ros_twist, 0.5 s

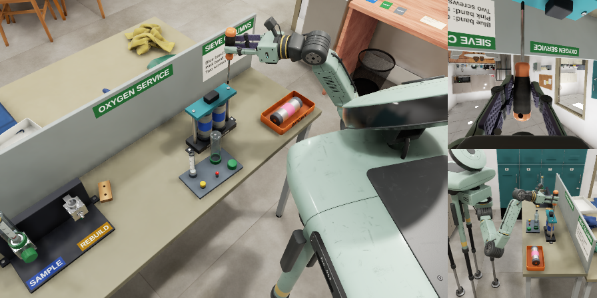R 695 159 343, 57 78 -26, -80 59 1, 32. Base. Camera -168 407 961, 61 -16 -78, -23 -97 3

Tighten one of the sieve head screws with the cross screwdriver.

twist: {linear: {x: 0.001, y: 0.001, z: -0.025}, angular: {x: -0.02, y: 0.00, z: 0.14}}
gripper: {position: 0.000}
cmd_vel: {linear: {x: 0.000, y: 0.000}, angular: {z: 0.000}}
